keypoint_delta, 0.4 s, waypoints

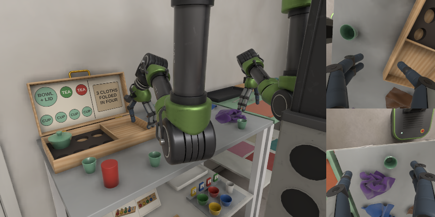R 426 318 974, 0 100 0, -79 0 -62, 126, tips 0 -75 146, 12 74 147, -12 74 147. L -89 313 759, 0 100 0, -80 0 60, 76, tips 0 47 145, 12 -46 146, -12 -46 147. Base. Camera 1290, 0 32 95, 100 1 0

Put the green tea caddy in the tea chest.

R500500500t500500500i500500500m500500500 L670508493516501521490500481t500500500i500500500m500500500 B500500500
